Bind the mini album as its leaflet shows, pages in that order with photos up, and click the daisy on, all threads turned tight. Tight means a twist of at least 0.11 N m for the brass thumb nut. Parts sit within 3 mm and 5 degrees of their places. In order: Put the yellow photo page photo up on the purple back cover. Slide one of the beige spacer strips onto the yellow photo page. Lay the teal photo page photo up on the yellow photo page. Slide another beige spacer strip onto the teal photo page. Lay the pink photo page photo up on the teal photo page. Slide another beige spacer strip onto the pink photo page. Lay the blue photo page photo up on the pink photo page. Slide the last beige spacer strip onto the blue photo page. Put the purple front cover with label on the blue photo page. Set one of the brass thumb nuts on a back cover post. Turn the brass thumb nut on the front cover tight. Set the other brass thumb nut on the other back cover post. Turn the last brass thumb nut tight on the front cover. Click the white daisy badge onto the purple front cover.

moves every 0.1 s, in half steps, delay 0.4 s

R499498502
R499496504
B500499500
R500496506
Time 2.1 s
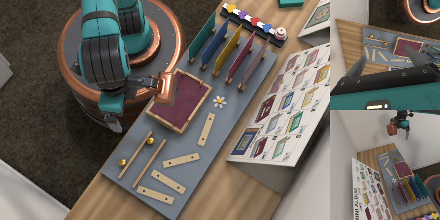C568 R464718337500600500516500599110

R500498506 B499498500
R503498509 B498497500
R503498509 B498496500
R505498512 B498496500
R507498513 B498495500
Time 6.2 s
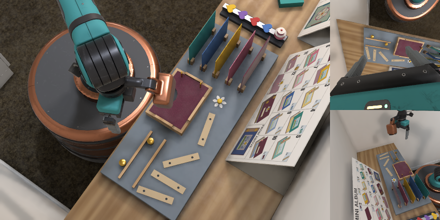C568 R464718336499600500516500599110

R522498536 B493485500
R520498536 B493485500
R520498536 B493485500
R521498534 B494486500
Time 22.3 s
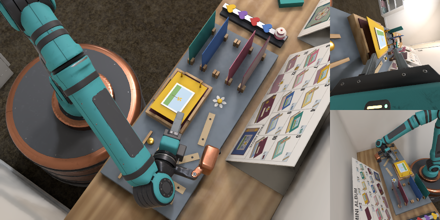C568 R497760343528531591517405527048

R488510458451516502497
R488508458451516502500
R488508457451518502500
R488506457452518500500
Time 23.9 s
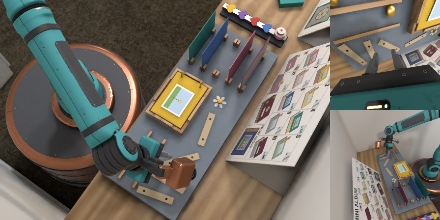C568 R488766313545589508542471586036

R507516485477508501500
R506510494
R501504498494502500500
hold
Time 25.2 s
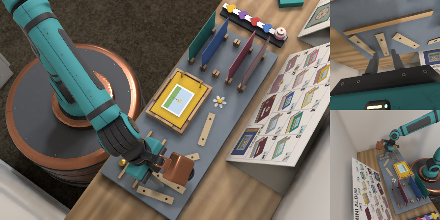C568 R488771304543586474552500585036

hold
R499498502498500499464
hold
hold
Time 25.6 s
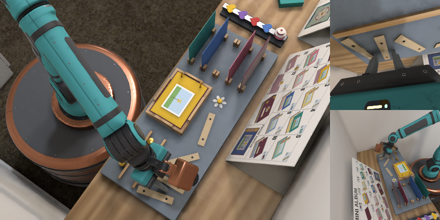C568 R491776302543586474552500585036

hold
hold
hold
R502480520
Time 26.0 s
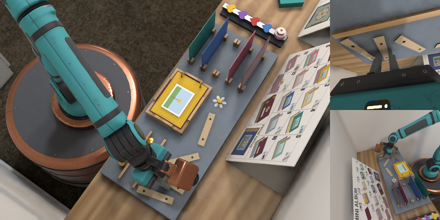C568 R491777302543586473552500585019

R508464542
R515456578503500499500
R520458603
R526464619
R526464623503502499500
R528466626503502497500
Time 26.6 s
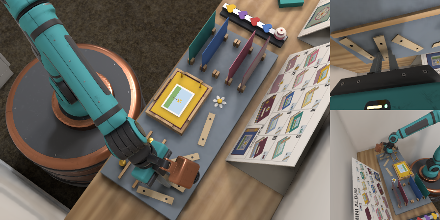C568 R492775305543586473552500585019

R528466626
R528466626503500497500
R526466625
R526466625504500499500
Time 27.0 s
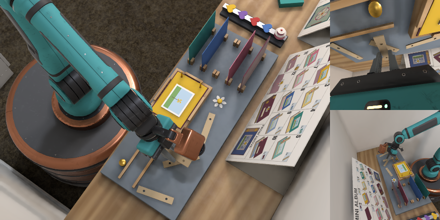C568 R495769320543586473553500585019

R525466627504502499500
R528466626505502497500
R528468626
R527474615
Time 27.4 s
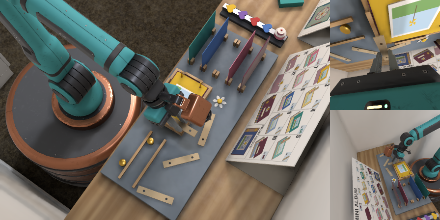C568 R501763343544586474554498584019

R523484601504500499500
R515500572
R508516542
R503518518
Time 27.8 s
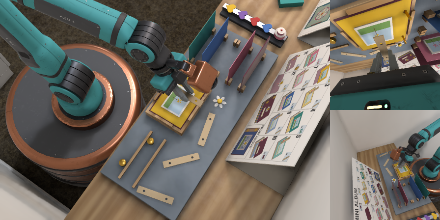C568 R505757364544586474555497584019

R500510506
hold
hold
hold
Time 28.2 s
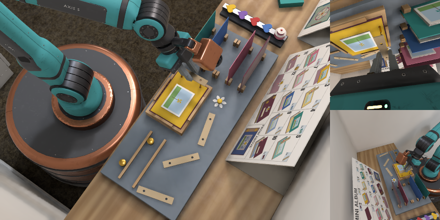C568 R509757378544586475555495583019

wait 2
R498500499
R498506499
R498510499
R498512499
R498512499
R498512499
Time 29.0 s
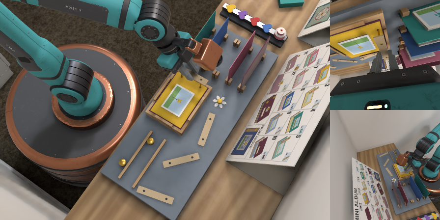C568 R509758378545586476555495583019

R498510499
R499510502
R499510502
R497512501
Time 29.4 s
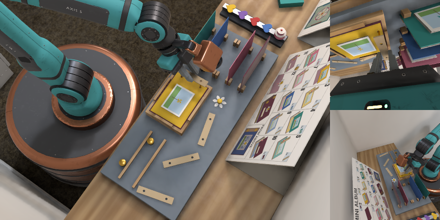C568 R509760378544586476555495583019

R498512499
R498512499
R498512499
R497512501
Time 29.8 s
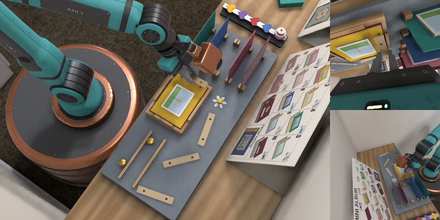C568 R509763378545586476555495583019

R497512501
R497512501
R498512499
R498510499
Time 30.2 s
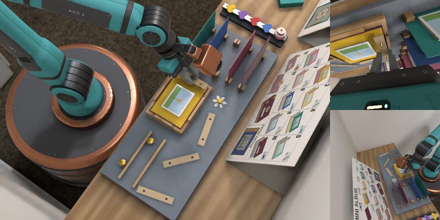C568 R509765378544586476555495583019

R500510500
hold
R497504501
hold
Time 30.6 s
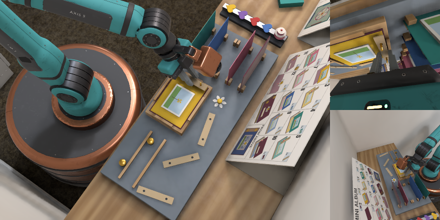C568 R509768378544586476555495583019

hold
hold
R498500499500500500510
R498500499500500500509
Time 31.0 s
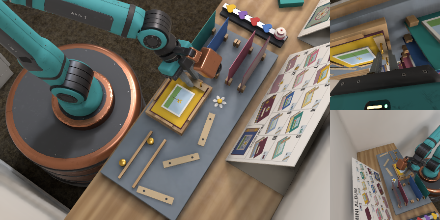C568 R509769378544586476555495583019

hold
hold
hold
hold
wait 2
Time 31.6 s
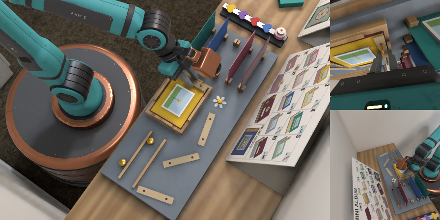C568 R509769378545586476555495583022

R497472501499498497500
R497448501500492494500
R496440505502480488500
R495454509503470484500
R496470511502464480500
R495480511503460478500
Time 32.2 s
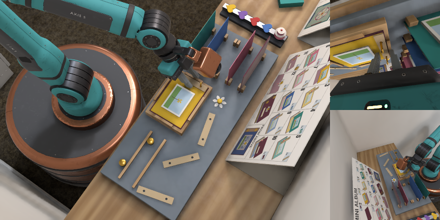C568 R509767378545586476554495584028

R495482511501460475500
R493482510503460476500
R495482511503460476500
R493482510503458476500
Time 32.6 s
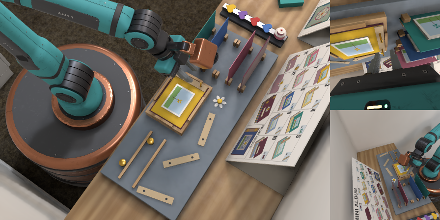C568 R509760380556582486539489592028

R492482512501458475500
R492484512501458475500
R492482512503460476500
R492482512503458476500
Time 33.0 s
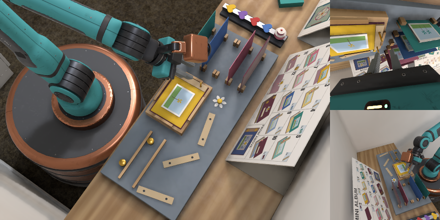C568 R508758381568573502515484598028

R492482512503458476500
R490482513503458476500
R490482513503458476500
R488482513503458478500
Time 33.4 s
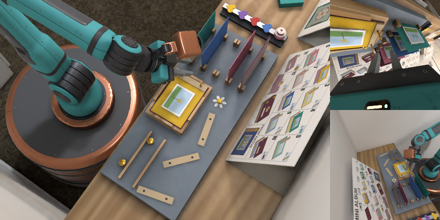C568 R506755384575563520489483598028

R488484513503458478500
R488484513503460478500
R489486515503460476500
R491486516505458476500
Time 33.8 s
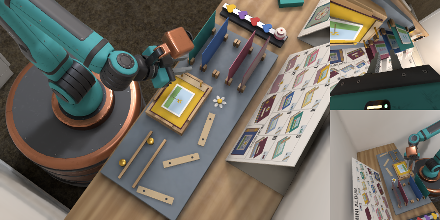C568 R505752386576552539463485592028

R492490518505458478500
R495492522505458478500
R497496522502460480500
R499498523502464482500
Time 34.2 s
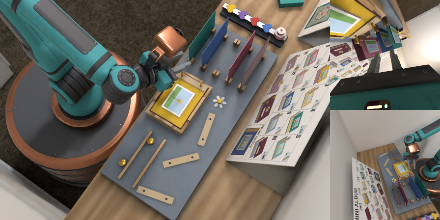C568 R503750388571541557442490581028

R500500519502472486500
R502500515503480490500
R500500508502488494500
hold
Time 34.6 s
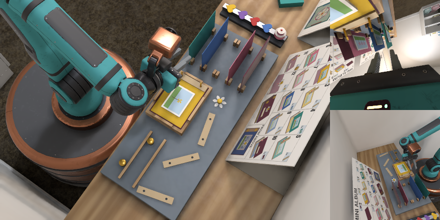C568 R503749391561532573424498565028

hold
hold
R507506513
R515512526
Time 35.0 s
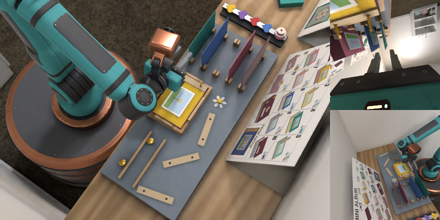C568 R503749393554528579417502556028

R522518538
R523518541
R519516533
R515512526
hold
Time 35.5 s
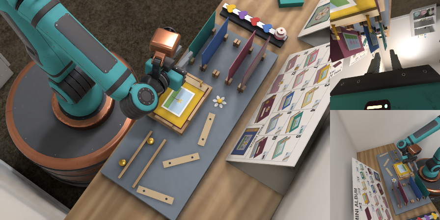C568 R504750395554528580417502555028

hold
hold
R498498499500500500472
hold
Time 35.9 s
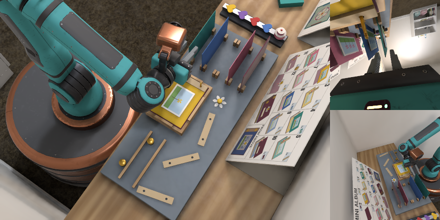C568 R508753401554528580417502555028

hold
hold
hold
hold
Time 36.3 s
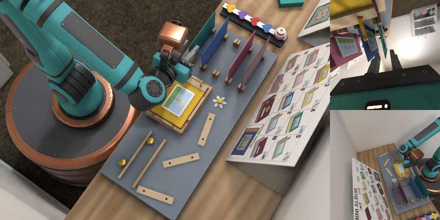C568 R509753402554528580417502555024

R497472497502500501500
R491446489503500505500
R475436461508502515500
R457446430513506527500
R448464406517508539500
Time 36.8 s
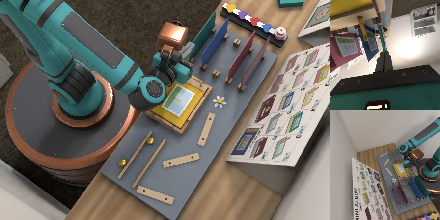C568 R509753401553528580417502555000

R451478397518508543500
R456488392520508544500
R461494396522508545500
R468494402522508545500
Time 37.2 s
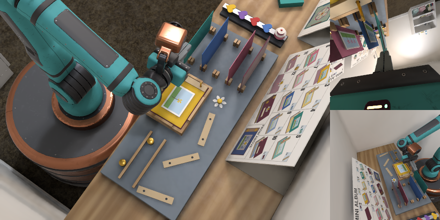C568 R504744394552529580418491557000

R475498413519506546500
R485500426519506546500
R492504437520506544500
R501506450520508544500
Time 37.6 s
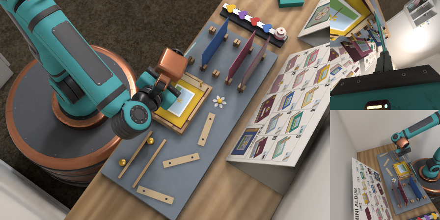C568 R497742376548532581427464558000

R507506458520508544500
R509508463520508544500
R513508466520508544500
R513508466520508544500
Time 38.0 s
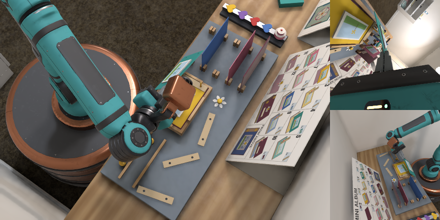C568 R495743364543534584442440555000

R513508466520508544500
R513506466520508544500
R513506466520508544500
R512506468520508544500
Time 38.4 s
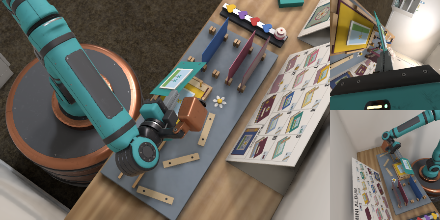C568 R496744358539535586459423549000

R509508471520508542500
R506510481518506541500
R503510490518506537500
R501508498514504529500
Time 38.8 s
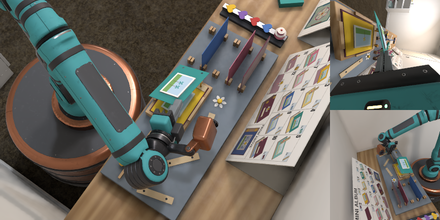C568 R499746351533534588486409540000

R497506501509504519500
R497502501505502512500
hold
hold
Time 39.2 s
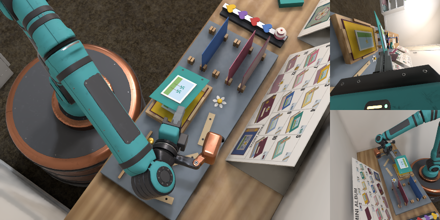C568 R500748348529531591510405529000

hold
hold
hold
hold
